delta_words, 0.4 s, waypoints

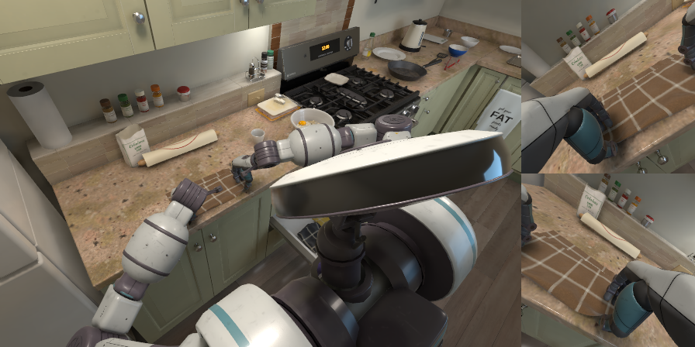R -37 842 790, 1 100 -1, -62 1 78, 31, tips 22 32 153, 30 84 154, 6 83 154. L -237 847 630, 0 100 0, 62 0 -78, 31, tips 21 -32 153, 30 -84 155, 6 -84 154. Base. Camera 1796, 3 71 71, 100 -4 0

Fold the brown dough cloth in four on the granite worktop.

R up 13 close 1t500501500i500499500m500500500 L up 13 close 1t500500500i500501500m500500500 B500500500
